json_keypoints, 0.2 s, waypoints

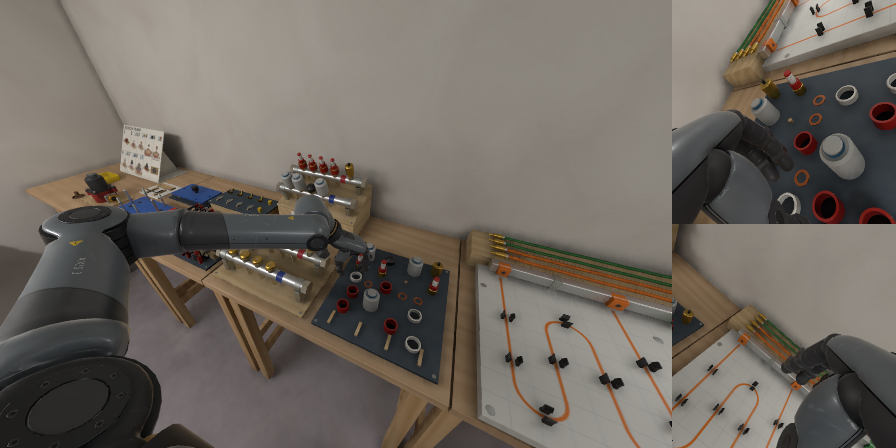R 401 -365 403, -1 0 -100, 100 0 -1, 96, tips 17 -13 122, 29 106 123, 6 107 125, -18 107 121. L 557 156 104, -1 2 -100, -63 78 2, 43, tips 17 -17 124, 26 -77 125, 6 -77 125, -13 -40 67. Base. Head 22 36. Camera 132 32 577, 75 30 -58, 37 -93 0
{"right": {"points": [402.2, -365.2, 523.1, 343.4, -365.3, 403.5, 459.4, -365.4, 402.7], "thumb": [16.9, -12.7, 121.9], "index": [29.1, 106.0, 123.5], "middle": [5.6, 107.0, 124.6], "ring": [-18.0, 106.8, 121.1]}, "left": {"points": [557.7, 153.8, 224.3, 537.0, 180.2, 104.9, 576.5, 131.5, 103.8], "thumb": [16.7, -17.4, 124.0], "index": [26.2, -76.5, 124.9], "middle": [5.6, -76.6, 125.1], "ring": [-13.1, -40.3, 66.7]}, "base": [0.0, 0.0, 0.000], "head": [0.384, 0.621]}

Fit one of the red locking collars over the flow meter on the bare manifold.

{"right": {"points": [402.0, -364.4, 523.3, 343.3, -364.6, 403.7, 459.3, -364.7, 402.9]}, "left": {"points": [554.4, 149.0, 210.2, 534.0, 173.1, 90.3, 574.4, 125.0, 90.2], "thumb": [16.7, -17.3, 124.0], "index": [26.7, -76.9, 124.9], "ring": [-13.2, -40.3, 66.8]}}
